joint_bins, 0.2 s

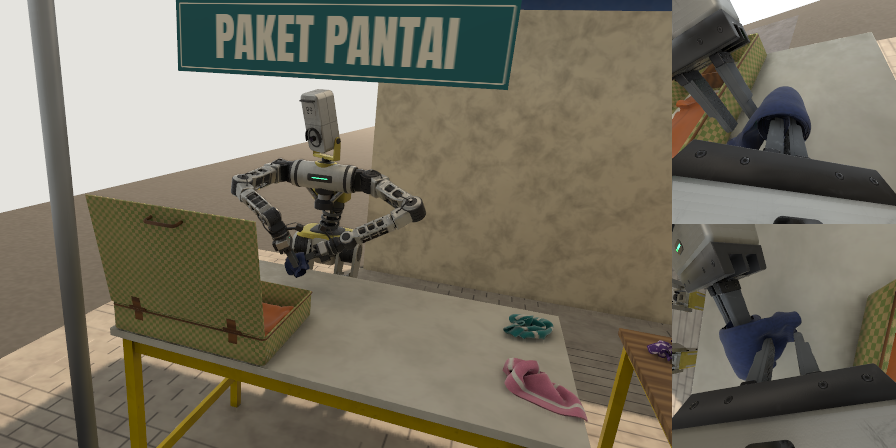R joints 86 11 -101 68 117 -67 -62, 463 50 133, -24 39 -89, 92 39 -8, 28. L joints 77 54 -115 116 -165 0 -162, 402 49 122, 31 -83 -46, -88 -7 -47, 4. Torso joints 453. Base. Camera 2054 746 808, -91 -31 -28, -34 94 6

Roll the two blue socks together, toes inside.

127 125 128 123 128 127 126 66 128 128 128 128 128 128 128 0 128 128 128 128
